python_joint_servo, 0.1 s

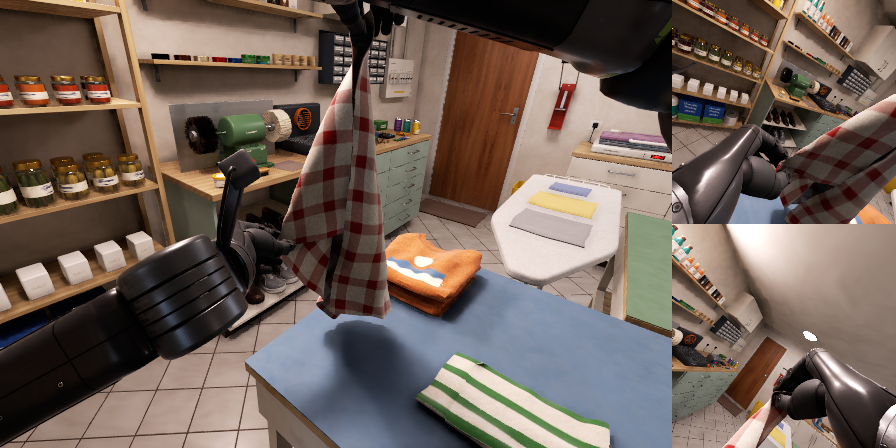R joints 150 26 -104 89 45 -100 78, 554 -220 1395, 64 -50 -59, 46 -37 81, 0, tips 16 38 125, 22 51 126, 3 49 126, -13 47 122, -28 49 109. L joints 85 11 -62 110 24 -86 132, 532 -110 1119, 42 -79 -44, -88 -47 0, 0, tips 16 -43 122, 21 -58 125, 4 -58 124, -12 -54 122, -28 -56 110. Torso joints 227. Base. Head -20 20. Camera 135 -33 1346, 84 -32 -43, -34 -94 4
right.servo_j([2.620, 0.448, -1.820, 1.545, 0.779, -1.739, 1.353])
right.gripper.move(0.000)
right.move_thumb(0.016, 0.038, 0.125)
right.move_index(0.022, 0.051, 0.126)
right.move_middle(0.003, 0.049, 0.126)
right.move_ring(-0.013, 0.047, 0.122)
right.move_little(-0.028, 0.049, 0.109)
left.servo_j([1.486, 0.197, -1.082, 1.926, 0.417, -1.508, 2.311])
left.gripper.move(0.000)
left.move_thumb(0.016, -0.043, 0.122)
left.move_index(0.021, -0.058, 0.125)
left.move_middle(0.004, -0.058, 0.124)
left.move_ring(-0.012, -0.054, 0.122)
left.move_little(-0.028, -0.056, 0.110)
torso.move(0.227)
base.move(0.000, 0.000, 0.000)
head.move(-0.352, 0.350)

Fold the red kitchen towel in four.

right.move_thumb(0.017, 0.055, 0.120)
right.move_index(0.020, 0.040, 0.122)
right.move_middle(0.004, 0.044, 0.124)
left.move_thumb(0.016, -0.048, 0.120)
left.move_index(0.020, -0.053, 0.123)
left.move_middle(0.004, -0.057, 0.124)
head.move(-0.351, 0.353)
